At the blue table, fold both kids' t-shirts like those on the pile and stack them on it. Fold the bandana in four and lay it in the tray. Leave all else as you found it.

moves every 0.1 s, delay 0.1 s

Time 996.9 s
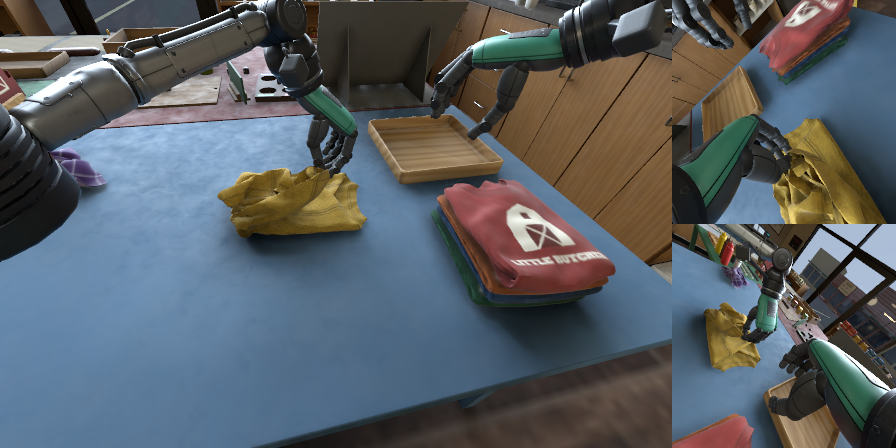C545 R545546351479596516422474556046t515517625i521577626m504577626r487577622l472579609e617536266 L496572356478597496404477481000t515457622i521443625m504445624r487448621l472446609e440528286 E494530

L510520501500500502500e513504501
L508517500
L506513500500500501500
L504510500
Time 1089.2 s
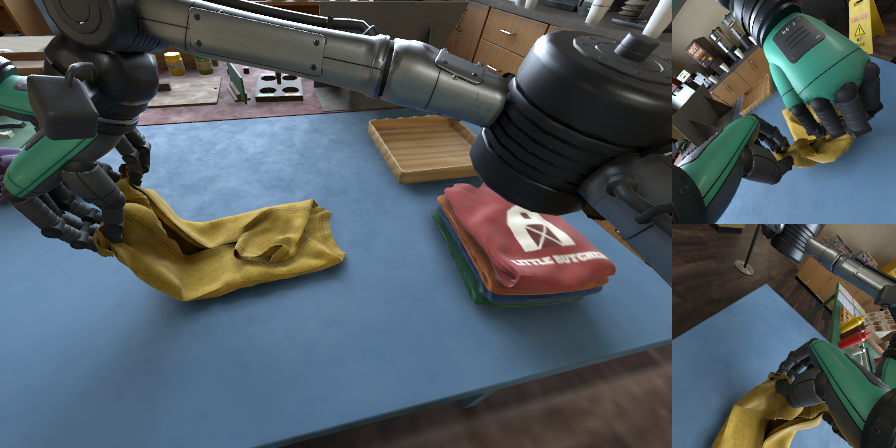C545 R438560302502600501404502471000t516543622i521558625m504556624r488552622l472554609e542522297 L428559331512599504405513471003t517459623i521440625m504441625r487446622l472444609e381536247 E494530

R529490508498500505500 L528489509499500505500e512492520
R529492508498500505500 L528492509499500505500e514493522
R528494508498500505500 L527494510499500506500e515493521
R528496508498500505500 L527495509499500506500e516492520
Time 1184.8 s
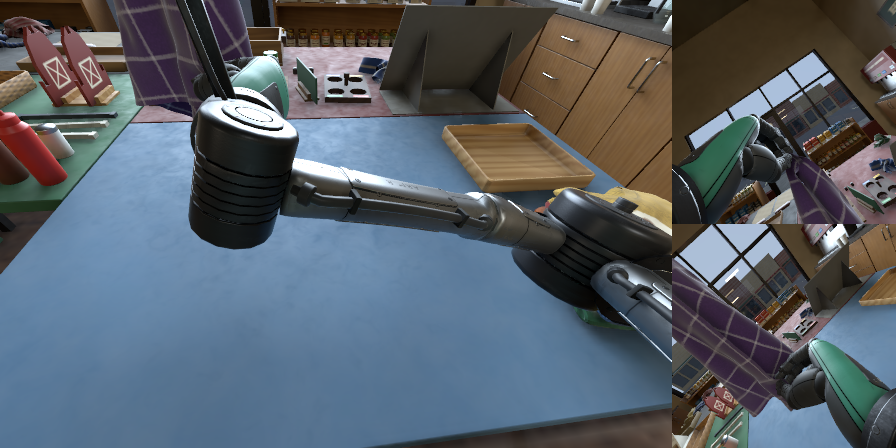C545 R464529332422517560561500579000t514542622i520553625m504553624r487550622l472553610e563553296 L459447344509557582493582443000t516455622i521444625m504445624r488448622l472447609e410513274 E494530

Rr500499500
hold
hold
hold
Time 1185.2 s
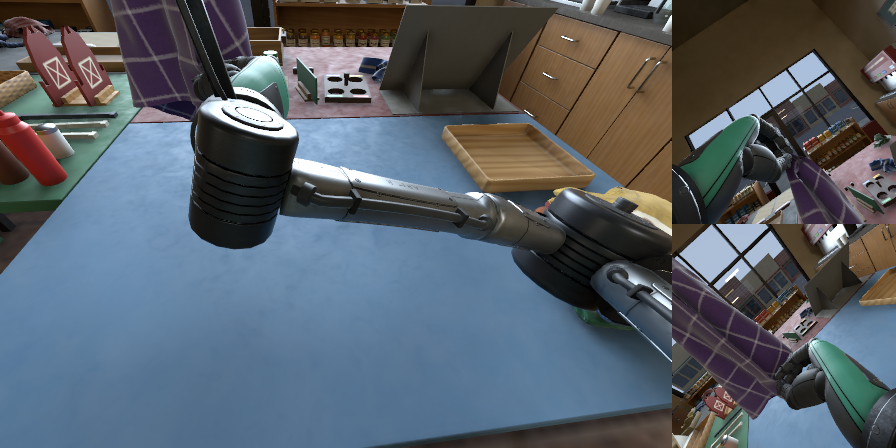C545 R464529332422517560561500579000t515542622i521553625m505553624r487550622l472552610e563552296 L459447344509557582493582443000t516455622i521444625m504445624r488448622l472447609e410513274 E494530

hold
hold
hold
hold
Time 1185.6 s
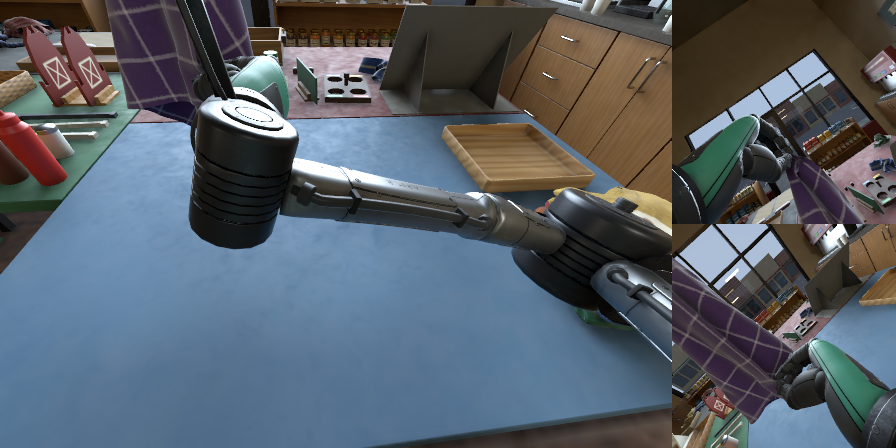C545 R464529332422517560561500579000t515542622i521553625m505553624r487549622l472552610e563552296 L459447344509557582493582443000t516455622i521444625m504445624r488448622l472447609e410513274 E494530

hold
hold
hold
hold
hold
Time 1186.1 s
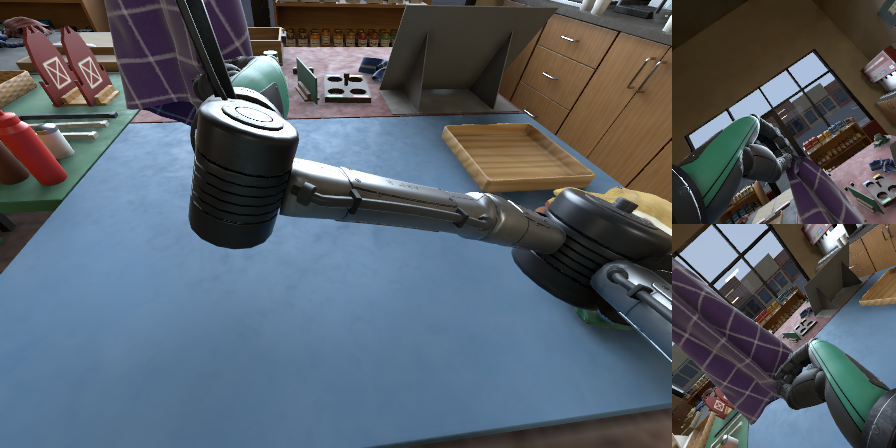C545 R464529332422517560561500579000t515542622i521553625m505553624r487549622l472552610e563552296 L459447344509557582493582443000t516455622i521444625m504445624r488448622l472447609e410513274 E494530

hold
hold
hold
hold
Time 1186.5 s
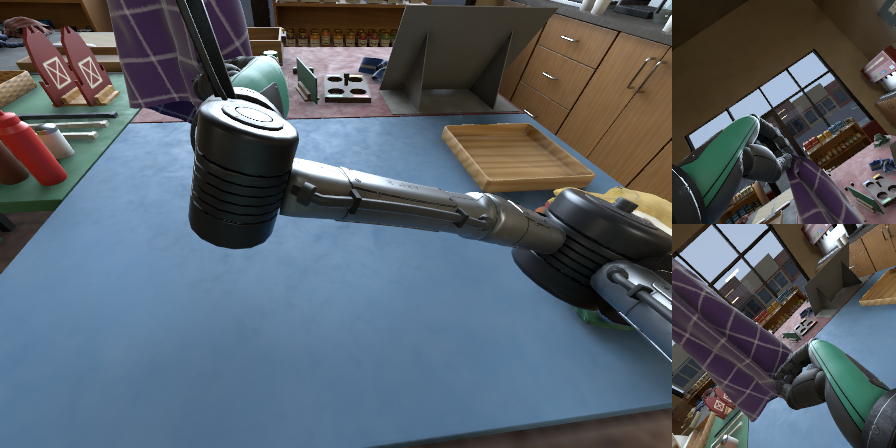C545 R464529332422517560561500579000t515542622i521553625m505553624r487549622l472552610e563552296 L459447344509557582493582443000t516455622i521444625m504445624r488448622l472447609e410513274 E494530

hold
hold
hold
hold
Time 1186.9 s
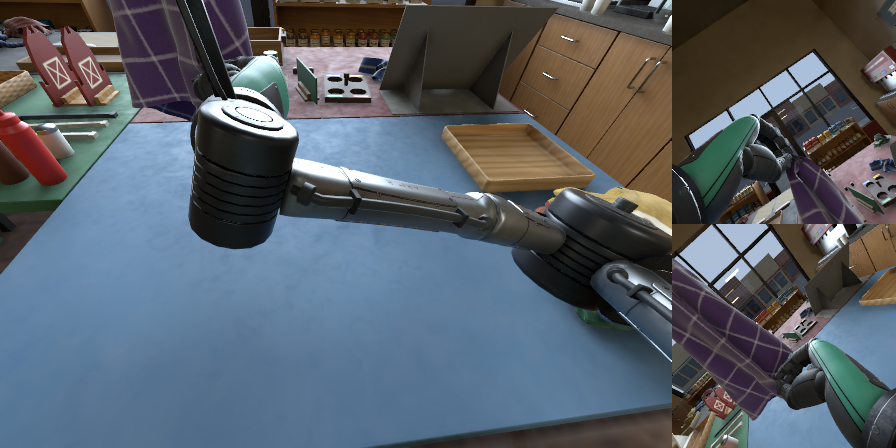C545 R464529332422517560561500579000t515542622i521553625m505553624r487549622l472552610e563552296 L459447344509557582493582443000t516455622i521444625m504445624r488448622l472447609e410513274 E494530

hold
hold
hold
hold
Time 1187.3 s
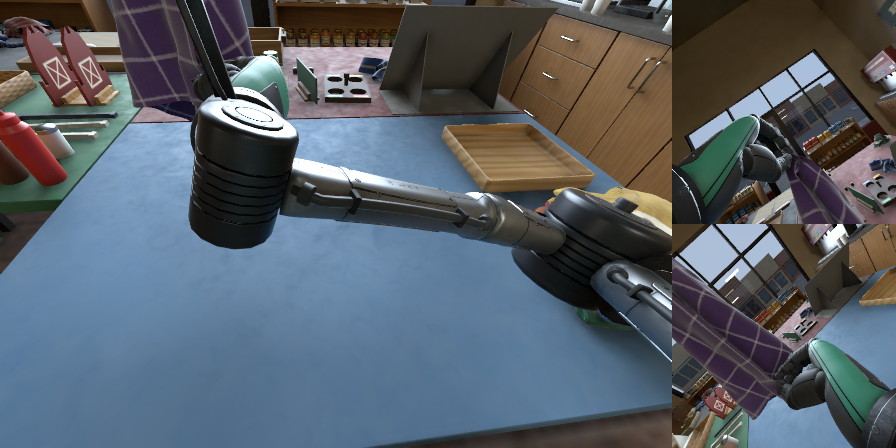C545 R464529332422517560561500579000t515542622i521553625m505553624r487549622l472552610e563552296 L459447344509557582493582443000t516455622i521444625m504445624r488448622l472447609e410513274 E494530

hold
R501499500500500499500
R502499500501500497500 L499499499
R505498500501500495500 L498499499
R508497500501500494500 L497500499
R510496500502500494500 L496500499499499500500
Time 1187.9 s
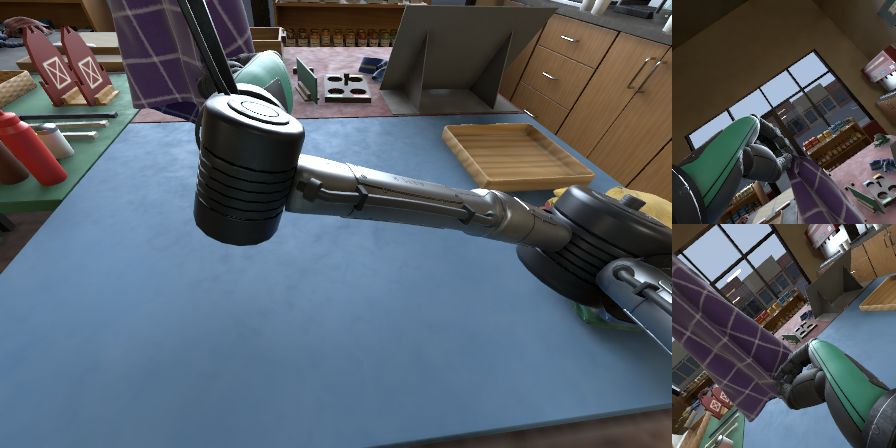C545 R466528332423521560561496579000t515542622i521553625m505553624r487549622l472552610e564552296 L458447344509557582493582443000t516455622i521444625m504445624r488448622l472447609e410513274 E494530

R512496500502500493500t502510497e513491500 L495500499
R515494500502500492500 L494500499
R517493500502500491500 L494501498
R518493501502500491500m500497499l500499500 L493502498499499500500
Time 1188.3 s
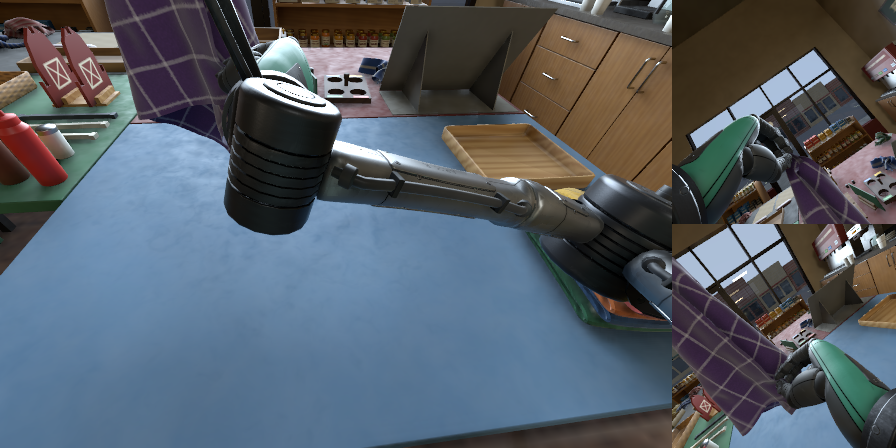C545 R471527333425527561560487579000t515543622i521553625m505554624r487549622l472552610e569548296 L456448344508558581494582442000t516455622i521444625m504445624r488448622l472447609e409513274 E494530

R519492501502500490500m500496499r500499500 L493503498
R521490501502500489500e521486497 L493503498499499500500
R522489501503500489500t502510496i499491497 L493504498
R523487501503499489500 L492504497500499500500
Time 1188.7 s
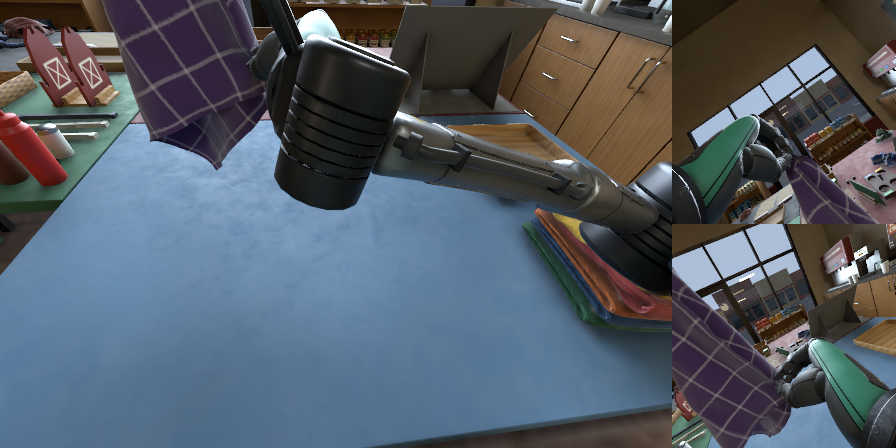C545 R480524334430536562557475579000t514543622i521553625m504553624r487549622l472551610e577544295 L453449343507559580495581441000t516455622i521444625m504445624r488448622l472447609e407514273 E494530

R523487502503499488500 L492505497499499500500
R524486502503500488500l500499500 L492505498499499500500
R523488502502500488500t502511496e520484491 L493505498499499500500
R514492501501500492500m500496499e513489494 L495503498
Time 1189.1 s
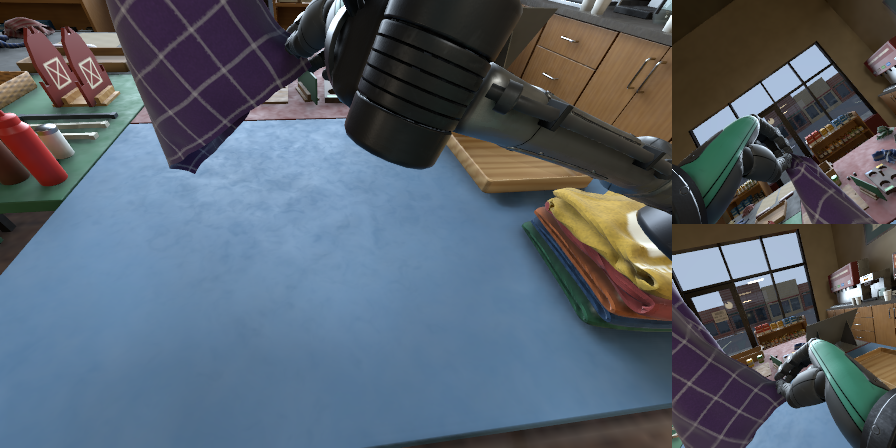C545 R490519335436545563551462578000t514543622i521553625m504553624r487548622l472550610e586539292 L449452342506560580495580441000t516455622i521444625m504445624r488448622l472447609e405516272 E494530

R505496500r500499500
hold
R500500500i499491497
L500500500
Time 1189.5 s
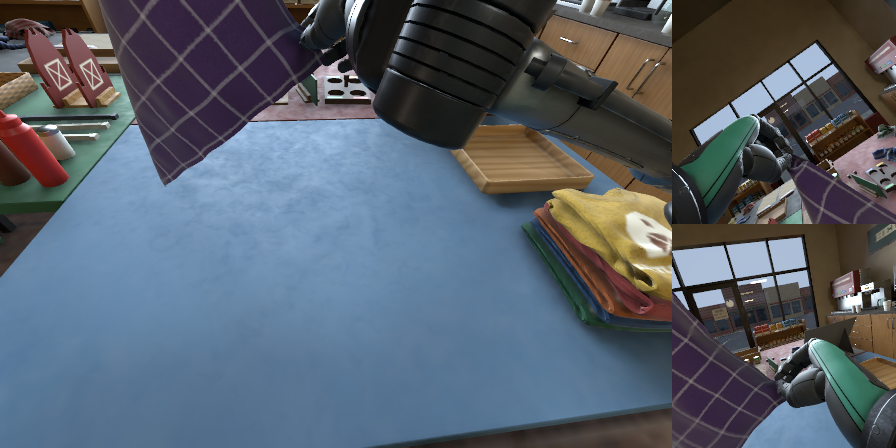C545 R493518335439547563549459577000t514543622i521553625m504552625r487548622l472550610e590537291 L448453342506560580496580440000t516455622i521444625m504445624r488448622l472447609e404517271 E494530

Rl500499500
Rt502512495i499491496m500496498
Rr500499500
hold
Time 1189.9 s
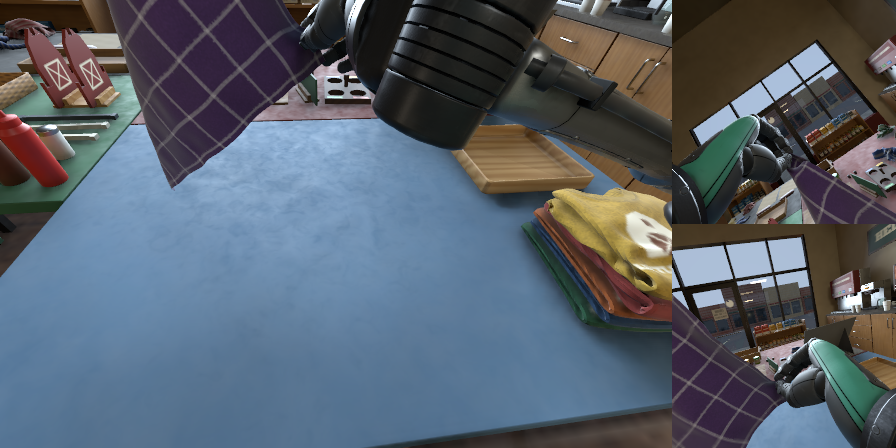C545 R493518335439547563549460577000t514542623i522552625m504552625r487548622l472549610e590537291 L448453342506560580496580440000t516455622i521444625m504445624r488448622l472447609e404517271 E494530

hold
hold
hold
hold
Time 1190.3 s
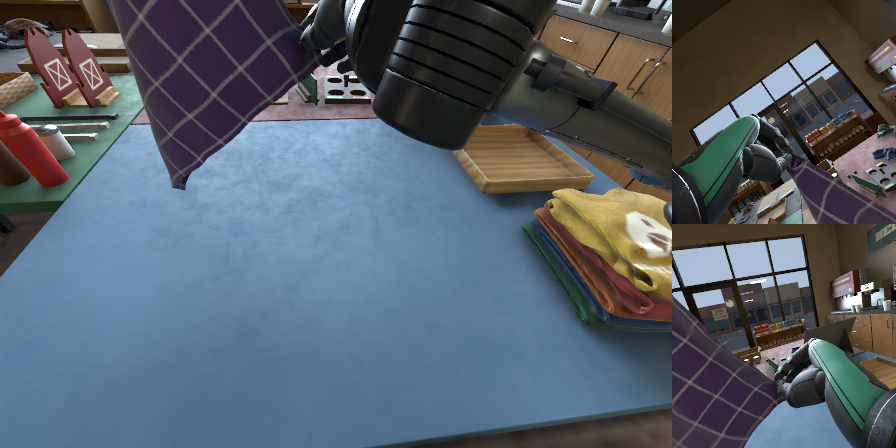C545 R493518335439547563549460577000t515542622i522552625m504552625r487547622l472549610e590537291 L448453342506560580496580440000t516455622i521444625m504445624r488448622l472447609e404517271 E494530

hold
hold
hold
hold
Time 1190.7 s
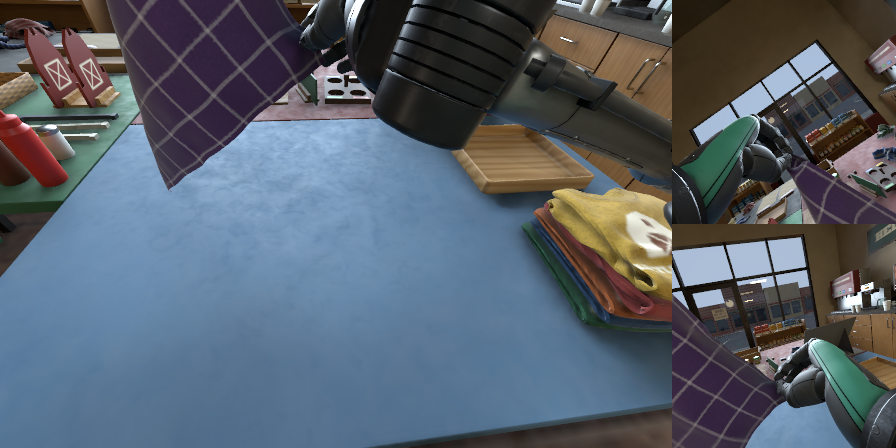C545 R493518335439547563549460577000t515543622i522552625m504552625r487547622l472549610e590537291 L448453342506560580496580440000t516455622i521444625m504445624r488448622l472447609e404517271 E494530

hold
hold
hold
hold
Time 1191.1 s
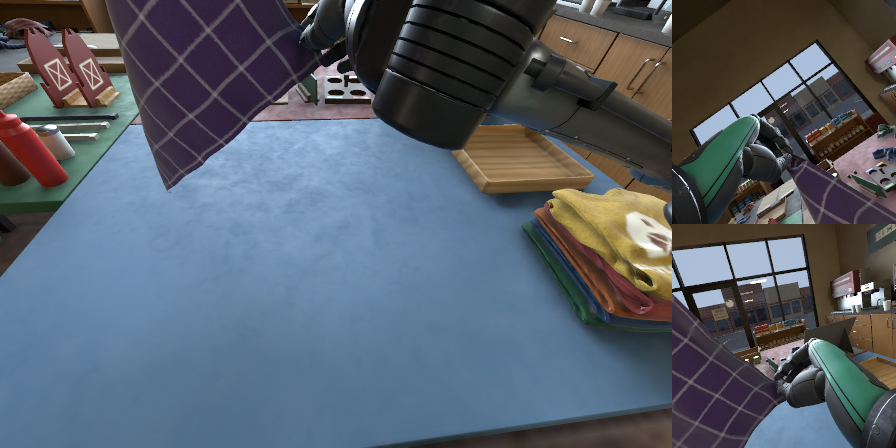C545 R493518335439547563549460577000t515543622i522552625m504552625r487547622l472549610e590537291 L448453342506560580496580440000t516455622i521444625m504445624r488448622l472447609e404517271 E494530

hold
hold
hold
hold
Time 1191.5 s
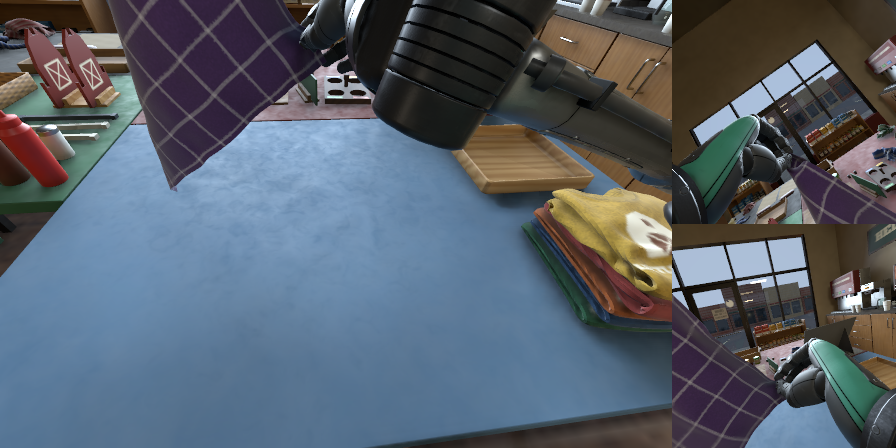C545 R493518335439547563549460577000t515543622i522552625m504552625r487547622l472549610e590537291 L448453342506560580496580440000t516455622i521444625m504445624r488448622l472447609e404517271 E494530

hold
Rt502512496
hold
hold
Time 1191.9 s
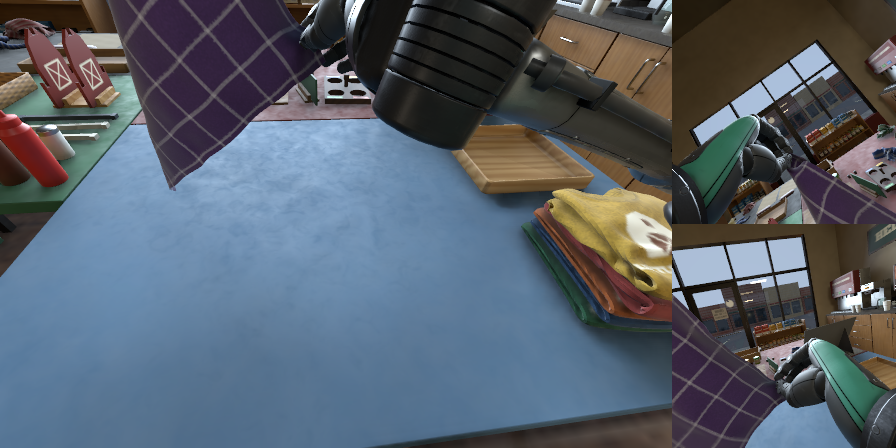C545 R493518335439547563549460577000t515543623i522552625m504552625r487547622l472549610e590537291 L448453342506560580496580440000t516455622i521444625m504445624r488448622l472447609e404517271 E494530

hold
Ri498490496
hold
hold
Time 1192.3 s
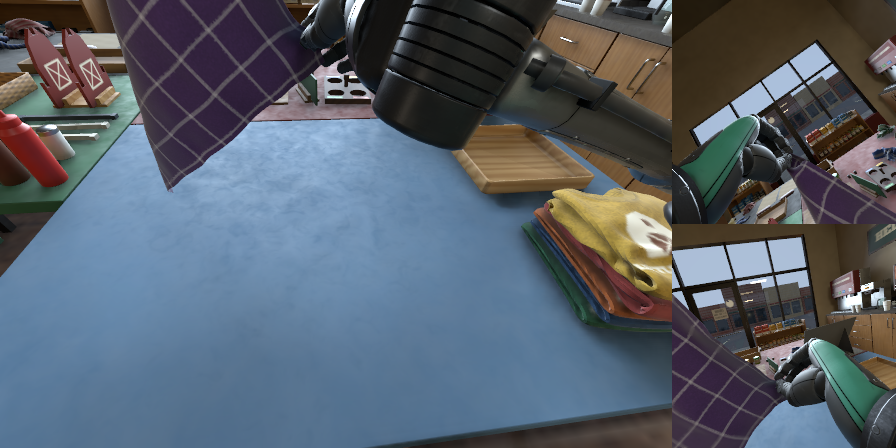C545 R493518335439547563549460577000t514543623i521553625m504552625r487547622l472549610e590537291 L448453342506560580496580440000t516455622i521444625m504445624r488448622l472447609e404517271 E494530

hold
hold
hold
hold
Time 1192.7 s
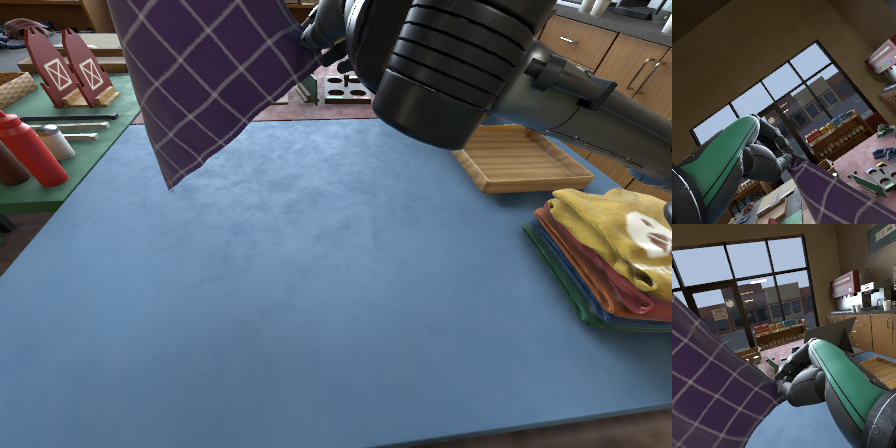C545 R493518335439547563549460577000t514543623i521553625m504552625r487547622l472549610e590537291 L448453342506560580496580440000t516455622i521444625m504445624r488448622l472447609e404517271 E494530

hold
hold
hold
hold
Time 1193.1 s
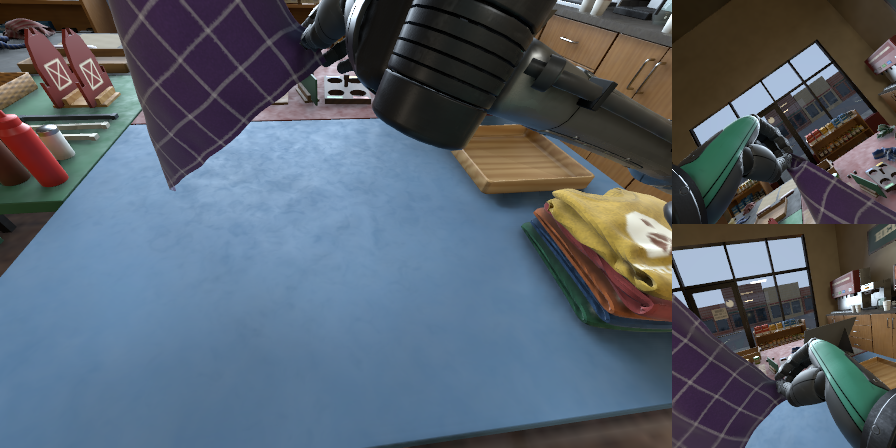C545 R493518335439547563549460577000t514543623i521553625m504552625r487547622l472549610e590537291 L448453342506560580496580440000t516455622i521444625m504445624r488448622l472447609e404517271 E494530

hold
hold
hold
hold
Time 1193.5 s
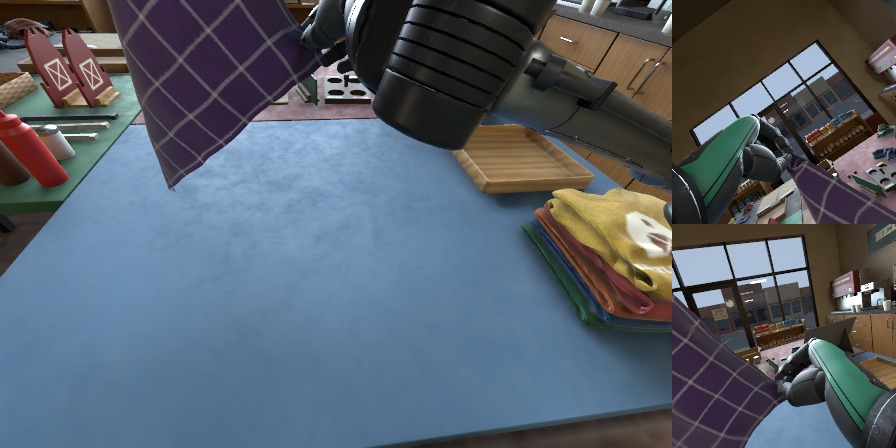C545 R493518335439547563549460577000t514543623i521553625m504552625r487547622l472549610e590537291 L448453342506560580496580440000t516455622i521444625m504445624r488448622l472447609e404517271 E494530

hold
hold
hold
hold
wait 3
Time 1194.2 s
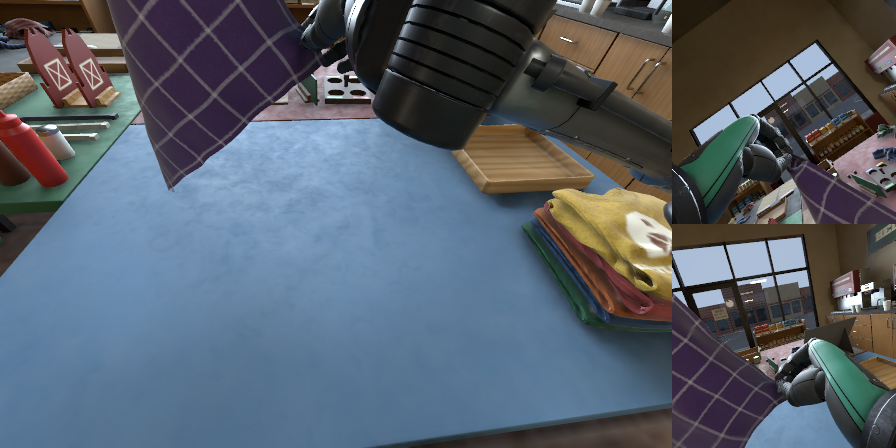C545 R493518335439547563549460577000t514543623i521553625m504552625r487547622l472549610e590537291 L448453342506560580496580440000t516455622i521444625m504445624r488448622l472447609e404517271 E494530

hold
hold
hold
hold
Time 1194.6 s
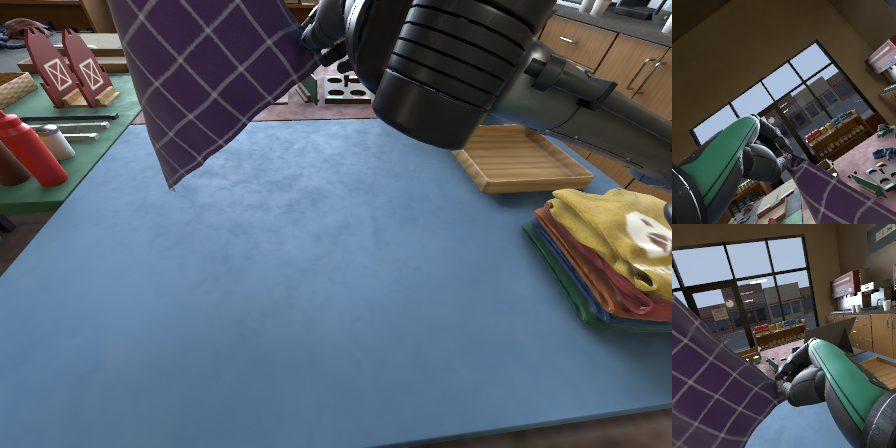C545 R493518335439547563549460577000t514543623i521553625m504552625r487547622l472549610e590537291 L448453342506560580496580440000t516455622i521444625m504445624r488448622l472447609e404517271 E494530

hold
hold
hold
hold
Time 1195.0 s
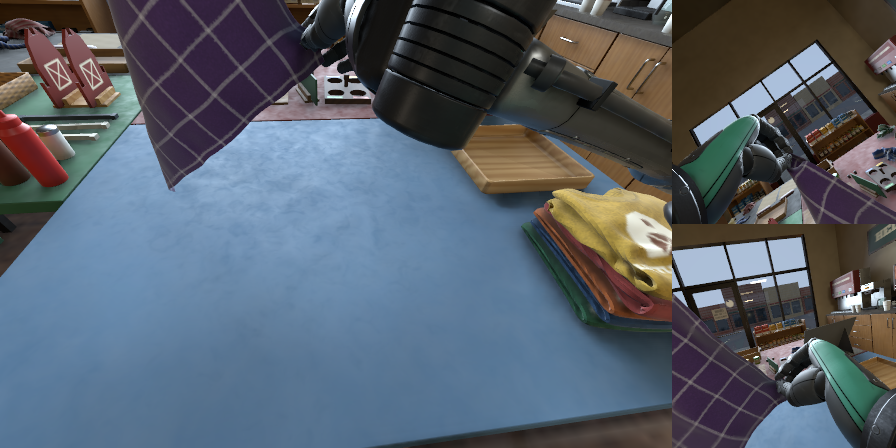C545 R493518335439547563549460577000t514543623i521553625m504552625r487547622l472549610e590537291 L448453342506560580496580440000t516455622i521444625m504445624r488448622l472447609e404517271 E494530

hold
R510493501502500495500 L497503498
R520486502503500490500 L495507497500499500500
R524482501503500487500 L494509497499499500500
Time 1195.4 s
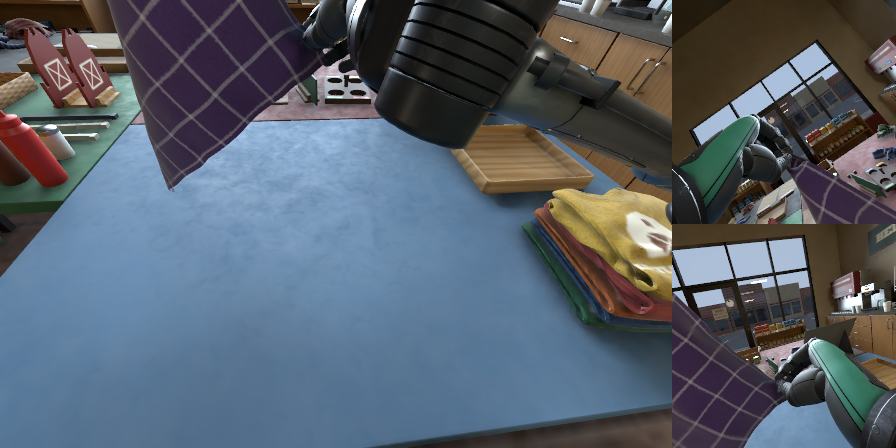C545 R494517335440548564548457577000t514543623i521553625m504552625r487547622l472549610e591536290 L448453342506560580496580440000t516455622i521444625m504445624r488448622l472447609e403517271 E494530

R524481501503500487500 L494510497
R523480502503500487500 L494511496499499501500
R522480503503500487500e516485488 L495512497
R521480503503500487500 L497511496499499500500
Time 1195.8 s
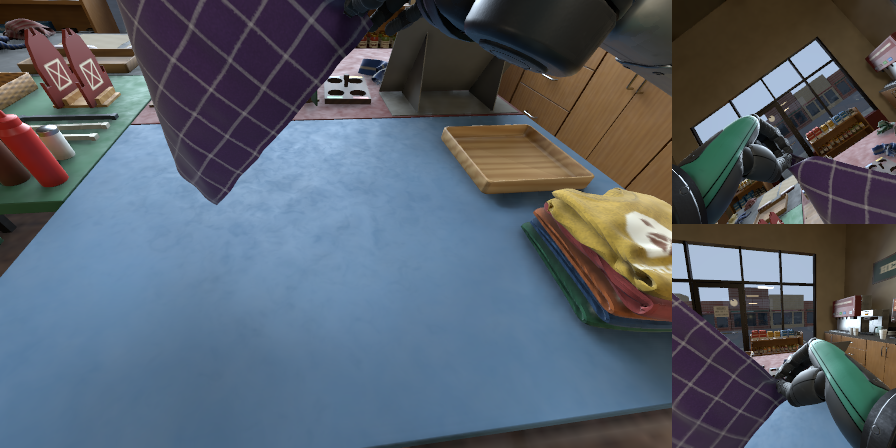C545 R505509336449555566538446575000t514543623i521553625m504552625r487547622l472549610e598531286 L445458341505561579496579439000t516455622i521444625m504445624r488448622l472447609e400521270 E494530

R520479502503500487500 L498512496
R518479502503500487500 L498513496499499500500
R516479502503499487500 L499514497499499500500
R515479502503500488500 L500513497499499500500
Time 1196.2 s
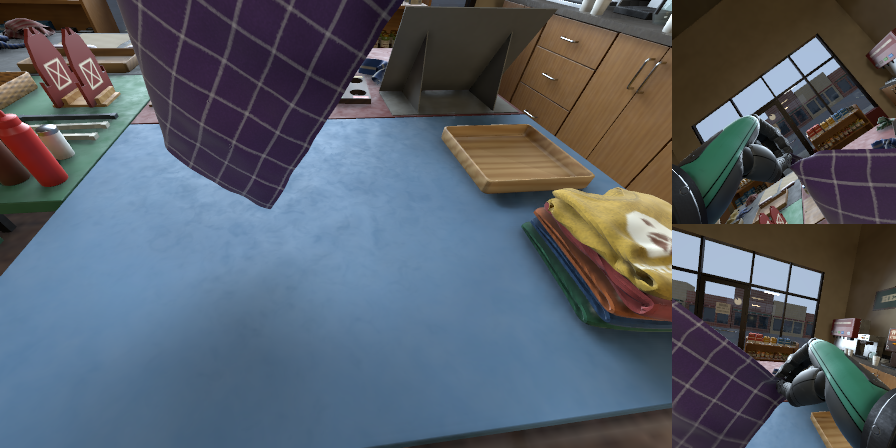C545 R513501338461561569526436572000t514543623i521553625m504552625r487547622l472549610e603526281 L444463339504562579497579438000t516455622i521444625m504445624r488448622l472447609e398524268 E494530

R515480502503500489500 L501513497499499500500
R513480502503500489500 L502513497499499500500
R511481502503500489500 L503513497499499500500m500501499
R510481502503500490500t503512495e502490496 L503512497499499500500
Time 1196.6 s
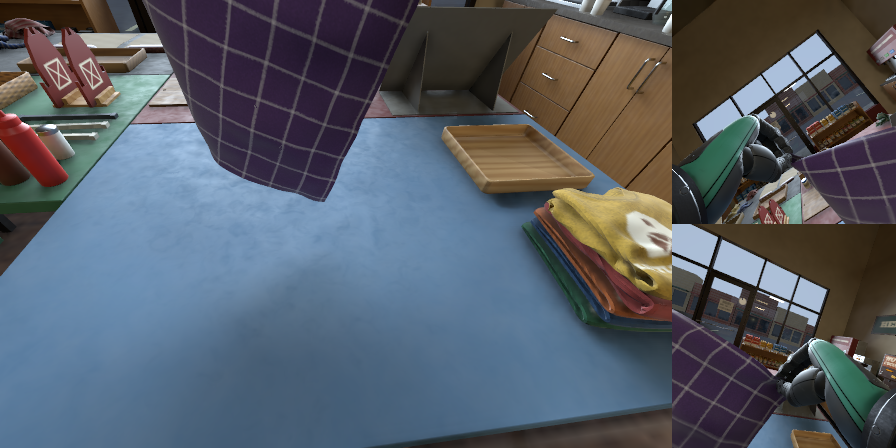C545 R520492339471564571514429569000t514543623i521553625m504552625r487547622l472549610e605522279 L445469338502563578498578437000t516455622i521444625m504446624r488448622l472447609e396528267 E494530

R509483502502500490500e502490495 L503512497e496505497
R508484501502500491500 L504511498499499500500e496504497
R506485501502500492500 L504509498
R505487501502500492500 L504508498
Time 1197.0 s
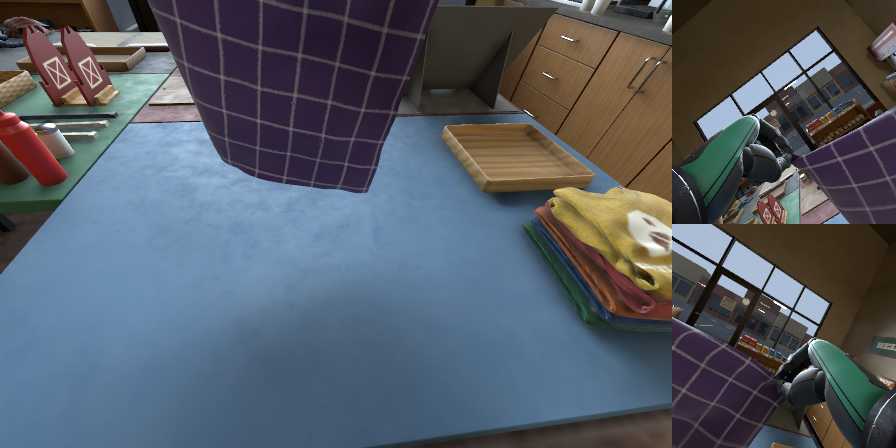C545 R524485340480565573504426567000t514543623i521553625m504552625r487547622l472549610e606517277 L446474337502563577499577437000t516455622i521444625m504447623r488448622l472447609e395530266 E494530

R504489501502500493500 L503507498499500500500
R503491500502499494500 L503506499
R503493500501500495500 L503505499
R503495500501500496500 L502503499
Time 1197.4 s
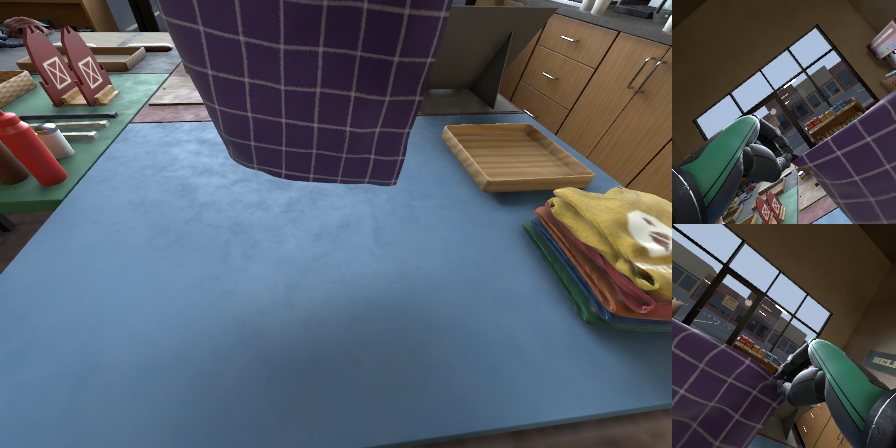C545 R526480341487565575494424564000t514543623i521553625m504552625r487547622l472549610e605515277 L448478336501564577499577436000t516455622i521444625m504447623r488448622l472447609e395532266 E494530

R501497500501500497500 L501501499500499500500
R500498500
L501500499
hold
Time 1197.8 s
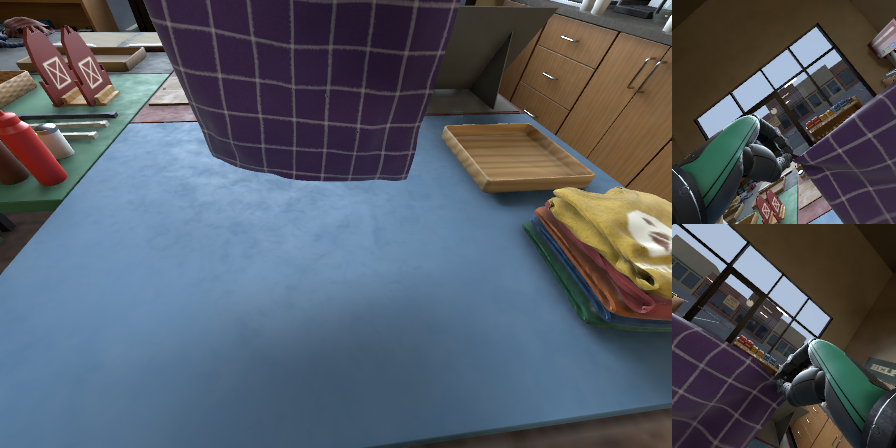C545 R527479341490564576492423564000t514543623i521553625m504552625r487547622l472549610e605514277 L448478336501564577500577436000t515454622i521444625m504447623r488448622l472447609e395532266 E494530

hold
hold
hold
hold
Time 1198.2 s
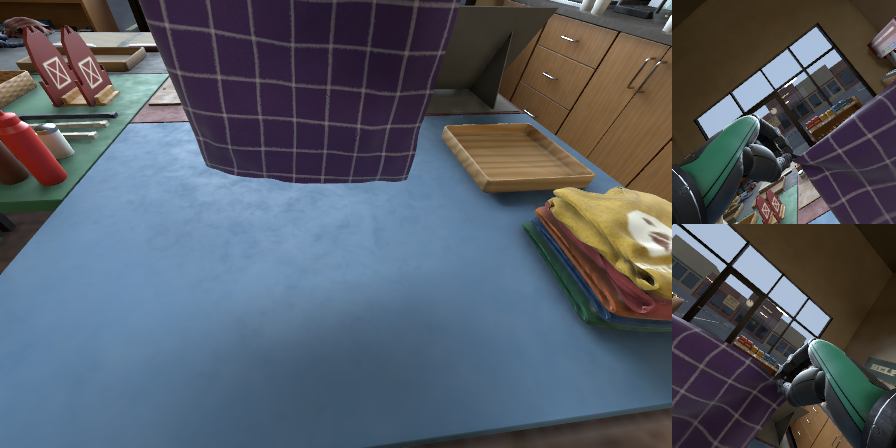C545 R527479341490564576492423564000t514543623i521553625m504552625r487547622l472549610e605514277 L448479336501564577500577436000t515454622i521444625m504447623r488448622l472447609e395532266 E494530

hold
hold
hold
hold
